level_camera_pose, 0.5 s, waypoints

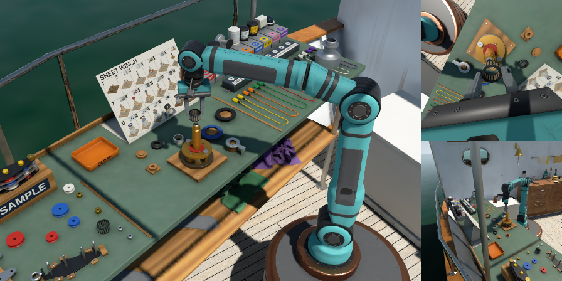R -60 936 1287, 0 100 1, -99 0 -14, 42. Base. Camera 1168, 0 64 77, 100 0 0
R485734572500600501401500486042 B500500500

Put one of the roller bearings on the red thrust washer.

R486735568500600500401500486032
